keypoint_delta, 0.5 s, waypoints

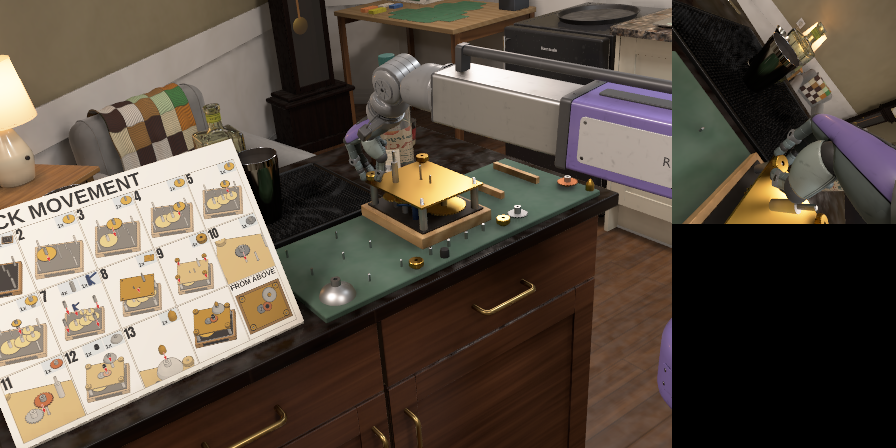R 8 498 1183, 15 98 14, -69 0 73, 15, tips 15 33 121, 24 63 122, 3 63 122, -9 30 74, -17 31 65. Base. Camera 599, -5 45 89, 99 12 0

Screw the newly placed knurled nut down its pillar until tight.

R496501505493500499520500484t505535481i497482494m502482491r500498493l500499493 B500500500
